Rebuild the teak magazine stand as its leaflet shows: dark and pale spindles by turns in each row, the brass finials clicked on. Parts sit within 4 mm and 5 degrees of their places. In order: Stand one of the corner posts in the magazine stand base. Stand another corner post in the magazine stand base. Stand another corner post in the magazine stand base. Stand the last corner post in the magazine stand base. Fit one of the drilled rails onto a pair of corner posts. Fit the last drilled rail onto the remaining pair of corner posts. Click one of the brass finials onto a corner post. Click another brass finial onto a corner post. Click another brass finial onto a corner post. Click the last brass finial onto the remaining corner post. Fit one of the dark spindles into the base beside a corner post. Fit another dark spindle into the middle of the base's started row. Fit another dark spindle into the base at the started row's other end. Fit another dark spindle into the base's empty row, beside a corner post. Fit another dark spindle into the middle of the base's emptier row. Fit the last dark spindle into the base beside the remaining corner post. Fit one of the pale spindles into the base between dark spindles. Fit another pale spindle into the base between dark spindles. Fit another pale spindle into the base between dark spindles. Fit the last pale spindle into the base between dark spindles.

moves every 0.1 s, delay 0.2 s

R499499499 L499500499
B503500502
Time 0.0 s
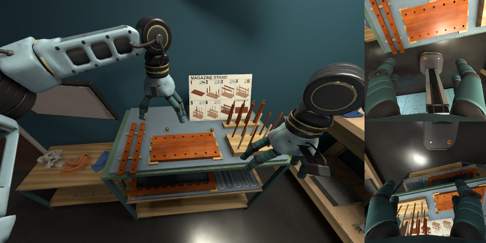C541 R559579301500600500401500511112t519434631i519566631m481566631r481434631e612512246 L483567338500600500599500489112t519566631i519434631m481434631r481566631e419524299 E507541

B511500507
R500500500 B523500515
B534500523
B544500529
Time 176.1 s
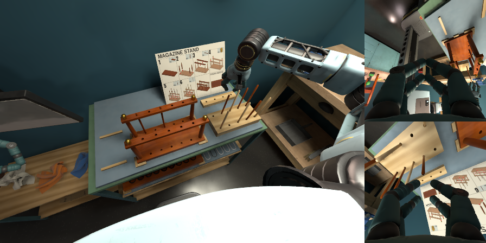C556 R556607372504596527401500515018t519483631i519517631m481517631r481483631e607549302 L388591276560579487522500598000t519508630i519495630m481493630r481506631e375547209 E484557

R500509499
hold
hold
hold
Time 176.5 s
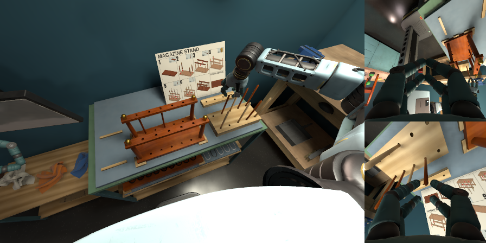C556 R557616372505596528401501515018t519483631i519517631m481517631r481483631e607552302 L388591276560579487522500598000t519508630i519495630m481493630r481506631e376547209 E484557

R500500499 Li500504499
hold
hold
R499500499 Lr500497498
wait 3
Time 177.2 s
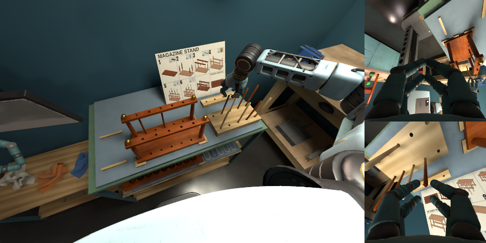C556 R556616372505596528401501515018t519483631i519517631m481517631r481483631e606552302 L388591276560579487522500598000t519508630i519495631m481493630r481506631e376547209 E484557

Rt500505500i500495500m500496500r500504500
R501499499
Rt500506500i500495500m500496500
Rt500506500i500495500m500496500r500504500 Li500503498
Rt500506500i500495500m500496500r500504500
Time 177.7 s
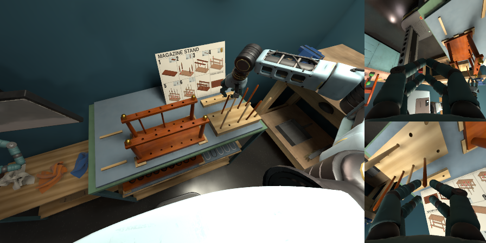C556 R556616372505596528401501515010t519487631i519514631m481514631r481486631e606552302 L388591276560579487522500598000t519508630i519495631m481493630r481506630e376547209 E484557

Rt500501500i500499500m500496501
Rm500496500r500504500
Rm500495500r500504500
Rm500495500r500504500
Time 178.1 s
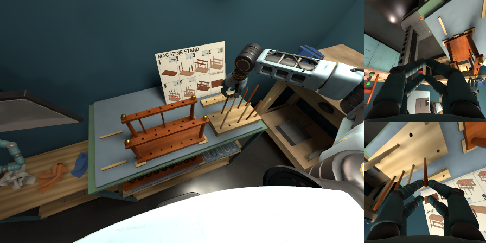C556 R556616372505596528401501515006t519490632i519513632m481510631r481489631e606552302 L388591276560579487522500598000t519508630i519495630m481493630r481506630e376547209 E484557

Rr500504500
Rt500504498i500494498m500497498r500503499
R500498499t500507497i500489496m500492496r500507496
R500493499t500508497i500488495m500491495r500508495
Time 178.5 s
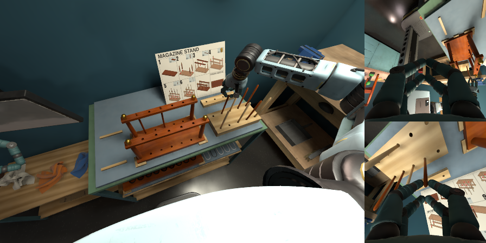C556 R556616372505596528401501515007t519489632i519513632m481507632r481493631e606552302 L388591276560579487522500598000t519508630i519495630m481493630r481506630e376547209 E484557

R500485499
R500470498
R500455498r500508497
R499442497e500484500 Le500499502
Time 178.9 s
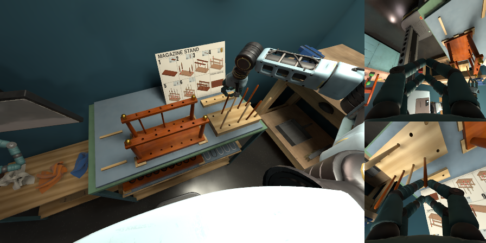C556 R556613372505596528401501515004t519491631i519511631m481505630r481493630e607551302 L388591276560579487522500598000t519508630i519495630m481493630r481506630e376547209 E484557

R499436497
R496433496 Lm500504499
R492434496
R483436495
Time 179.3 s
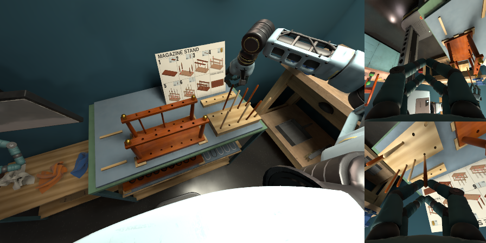C556 R556594372505596528401500515004t519491631i519511631m481505630r481493630e607546302 L388591276560579487522500598000t519508630i519495630m481493630r481506630e376547209 E484557

R474440494
R461448493499497500500e474480521
R452456492499494501500e469477522
R444467490499491501500e465480523
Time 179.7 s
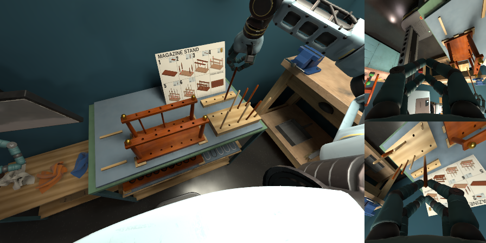C556 R549572370505596528401500515004t519491631i519511631m481505630r481493630e601540307 L388591276560579487522500598000t519508630i519495630m481493630r481506630e376547209 E484557

R440475489499489501500e463484522
R437482489499488501500e459487522
R437486490498488501500e458488519
R437488490499489502500
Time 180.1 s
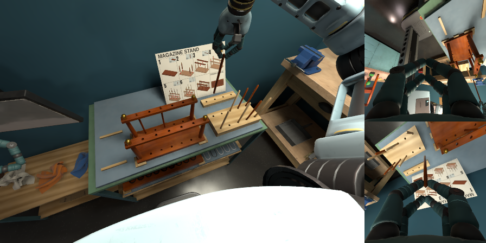C556 R533562367502596527400500506004t519491631i519511631m481505630r481493630e592534312 L388591276560579487522500598000t519508630i519495630m481493630r481506630e376547209 E484557

R441492490499491502500
R451502491500494501500
R464513493500496501500
R479520495
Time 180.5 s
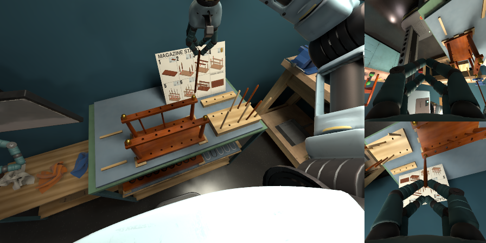C556 R508557363497597524400499492004t519491631i519511631m481505630r481493630e574530319 L388591276560579487522500598000t519508630i519495630m481493630r481506630e376547209 E484557

R490520497
R498515499
R501510499
hold
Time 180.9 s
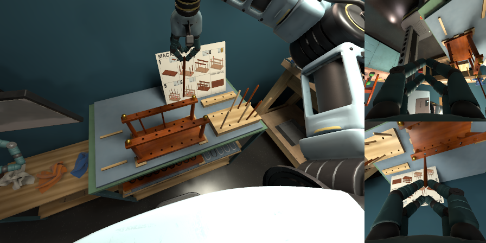C556 R501563362496597524401499489004t519491631i519511631m481505630r481493630e571532321 L389591276560579487522500598000t519508630i519495630m481493630r481506630e376547209 E484557

hold
hold
hold
hold
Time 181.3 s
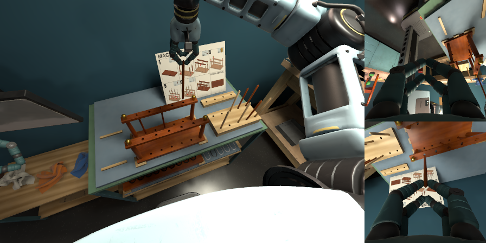C556 R500565362496597524401498489004t519491631i519511631m481505630r481493630e571533321 L388591276560579487522500598000t519508630i519495630m481493630r481506630e376547209 E484557

hold
Lm500503499
R503499499
hold
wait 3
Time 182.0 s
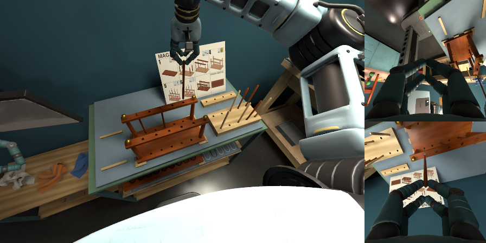C556 R501565362496597524401498489004t519491631i519511631m481505630r481493630e572533321 L388591276560579487522500598000t519508630i519495630m481493631r481506630e376547209 E484557

R502504499
R502509499
R502513499
R502514499
R501514499e502503500
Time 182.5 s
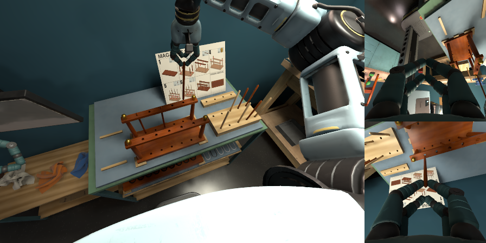C556 R501568362496597525401498489004t519491631i519511631m481505630r481493630e572534321 L388591276560579487522500598000t519508630i519495630m481493631r481506630e376547209 E484557

R501515499
R501520499
R501527499
R501536499
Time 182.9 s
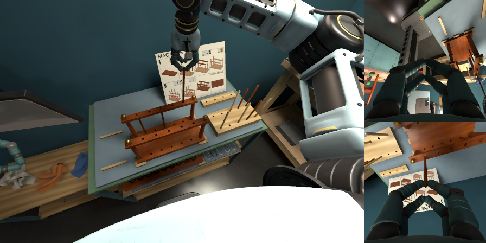C556 R501572362496597525401498489004t519491631i519511631m481505630r481493630e573535321 L388591276560579487522500598000t519508630i519495630m481493631r481506630e376547209 E484557

R501543499500500500500
R501549499
R501553499
R501551498e501519501
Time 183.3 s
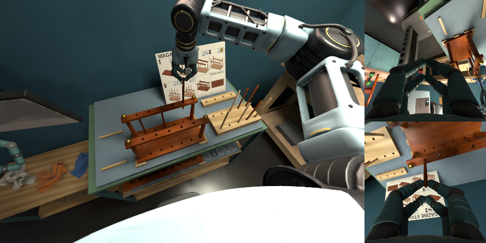C556 R500587362496597524401499490004t519491631i519511631m481505630r481493630e574542322 L388591276560579487522500598000t519508630i519495630m481493631r481506630e376547209 E484557

R502545498e502516500
R502534499e500511500
R502524499
R501514499
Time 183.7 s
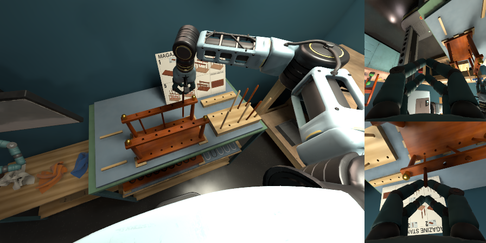C556 R500603362496597524401499489004t519491631i519511631m481505630r481493630e575547322 L388591276560579487522500598000t519508630i519495630m481493631r481506630e376547209 E484557

R501508499 Li500504499
hold
hold
hold
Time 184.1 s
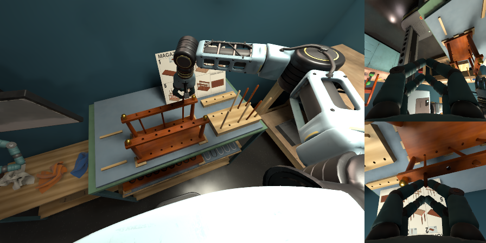C556 R500608362496597525401499489004t519491631i519511631m481505630r481493630e575549322 L388591276560579487522500598000t519508630i519495630m481493631r481506630e376547209 E484557

R502504499501500500500
R502508499
R502512499
R501513499
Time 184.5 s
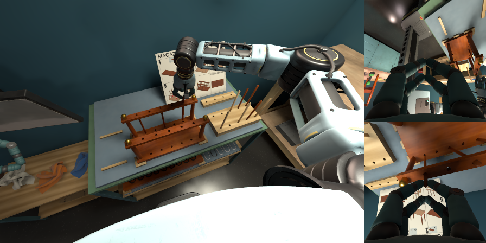C556 R500609362496597525401499489004t519491631i519511631m481505630r481493630e575550322 L388591276560579487522500598000t519508630i519495631m481493631r481506630e376547209 E484557

R501511499
R501508499
hold
R502502499t500505498i500491496m500494497r500506497 Li500503498
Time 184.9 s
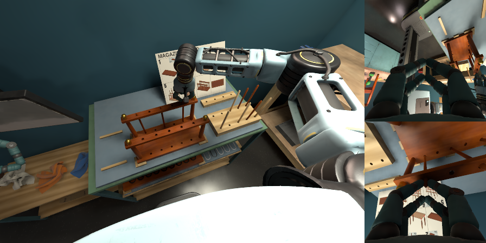C556 R500613362496597525401499489004t519491631i519511631m481505630r481493630e574552322 L388591276560579487522500598000t519508630i519495631m481493631r481506630e376547209 E484557

Rt500502499i500497499m500498499r500502499
Rt500499500i500501500m500501500r500499500
Rt500497500i500503500m500503500r500497500
Rt500495500i500505500m500505500r500495500
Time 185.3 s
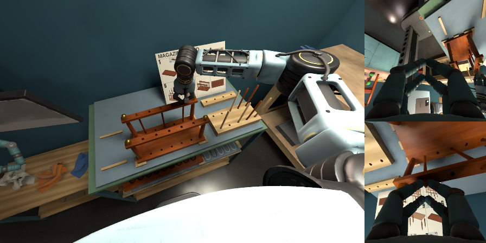C556 R500614362496597525401499489006t519490631i519513632m481507631r481492631e575552322 L388591276560579487522500598000t519508630i519495630m481493631r481506630e376547209 E484557

Rt500492499i500507499m500509500r500492500
Rt500495500i500504500
Ri500501499m500507500r500494500
Ri500499500
hold
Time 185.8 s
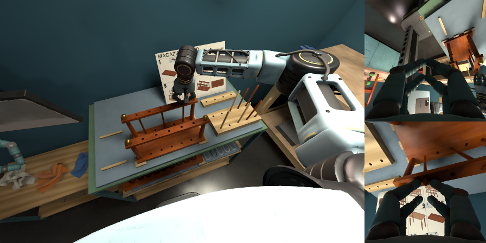C556 R501614362496597525401499489019t519483631i519518631m481514631r481485631e575552322 L388591276560579487522500598000t519508630i519495630m481493631r481506630e376547209 E484557

hold
R501491499
R502480499
R506462500
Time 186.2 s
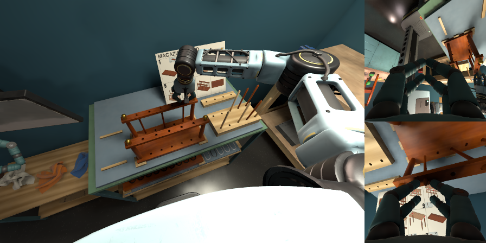C556 R500613361496597525401499489018t519483631i519517631m481517631r481483631e575552322 L388591276560579487522500598000t519508630i519495630m481493631r481506630e376547209 E484557

R513450500
R527447499500501500500
R542453499500502500500e531480487
R556468499500503500500
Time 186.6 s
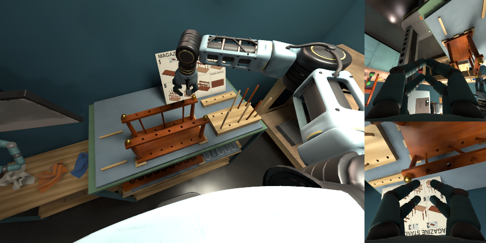C556 R504598362496597526401499489018t519483631i519517631m481517631r481483631e579547321 L388591276560579487522500598000t519508630i519495630m481493631r481506630e376547209 E484557

R565481500499505500500
R569492500499506500500
R571497500499507500500
R571500499499507500500
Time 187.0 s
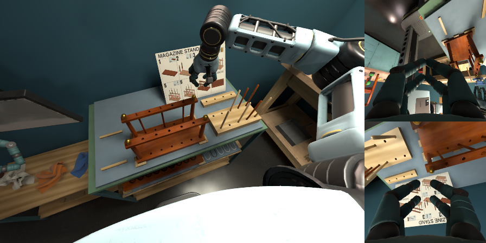C556 R524589362497597526400498494018t519483631i519517631m481517631r481483631e594543313 L388590276560579487522500598000t519508630i519495630m481493631r481506630e376547209 E484557

R571501499499507500500
R571501499499508500500
R571501499500508500500
R570501499500508500500
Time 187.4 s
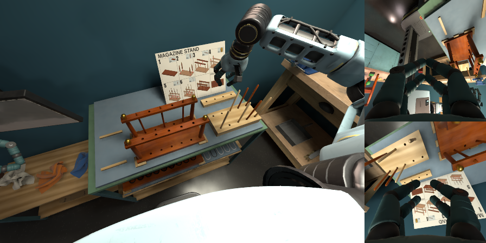C556 R548590363498597525400497502018t519483631i519517631m481517631r481483631e608546300 L388590276560579487522500598000t519508630i519495630m481493631r481506630e376547209 E484557

R570502499500507500500
R569505500500506500500
R567511500500506500500
R560525499
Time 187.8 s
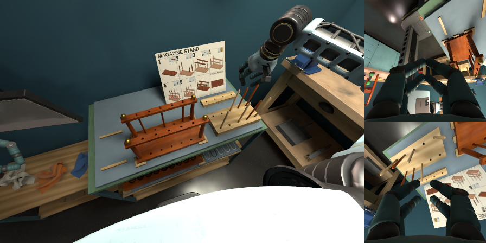C556 R572590363499597525401496511018t519483631i519517631m481517631r481483631e617547288 L388590276560579487522500598000t519508630i519495630m481493631r481506630e376547209 E484557

R550538499500503499500
R534549499
R519552499
R508544498
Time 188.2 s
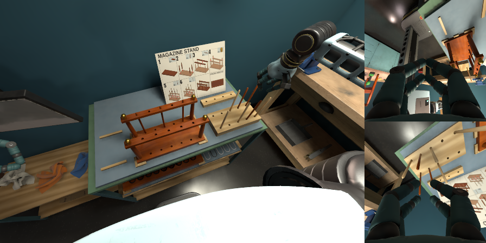C556 R590602364500597525401496515018t519483631i519517631m481517631r481483631e620548280 L388590276560579487522500598000t519508630i519495630m481493631r481506630e375547210 E484557

R502532498
R500518499
R499510499
R500504499
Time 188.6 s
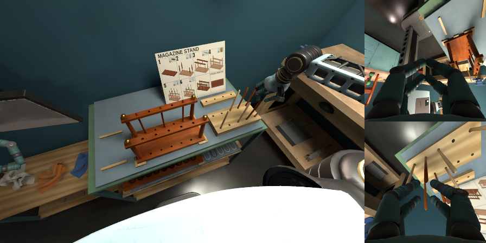C556 R592615363501597525401497515018t519483631i519517631m481517631r481483631e621549279 L388590276560579487522500598000t519508630i519495630m481493631r481506630e375547209 E484557

hold
hold
hold
hold
hold
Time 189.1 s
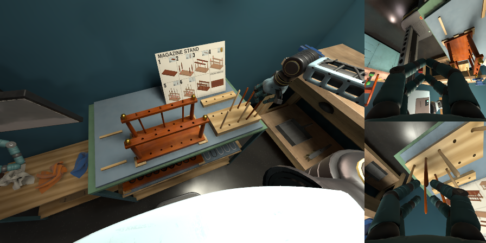C556 R592616364501597525401497515018t519483631i519517631m481517631r481483631e621549280 L388590276560579487522500598000t519508630i519495630m481493631r481506630e375547210 E484557

R499499499
R498499499
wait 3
Rt500505500i500495500m500496500r500504500
hold
Rt500505500i500495500
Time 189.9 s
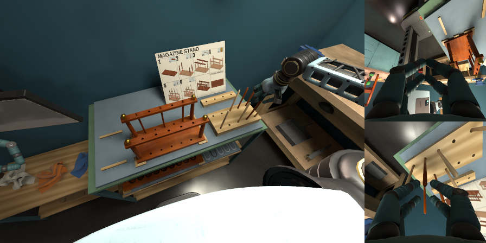C556 R592616364501597525401497515018t519483631i519517631m481517631r481483631e620549280 L388590276560579487522500598000t519508630i519495630m481493631r481506630e376547209 E484557

Rt500505500i500495500m500496501r500504501
Rt500505500i500495500m500496500r500504500
Rt500501500i500499500m500495500r500504500
Rm500495500r500505500
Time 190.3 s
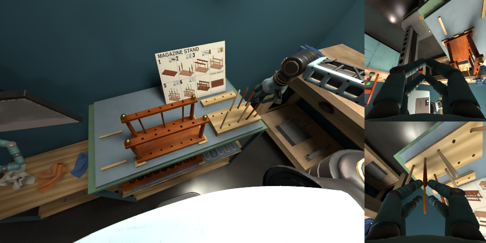C556 R592616364501597525401497515007t519489631i519512631m481513631r481487631e620549280 L388590276560579487522500598000t519508630i519495630m481493631r481506630e375547210 E484557

Ri500500499m500495500
Rm500495500r500504500
Rt500502499i500497499m500499500r500501500
Rt500505498i500492497m500495497r500505497
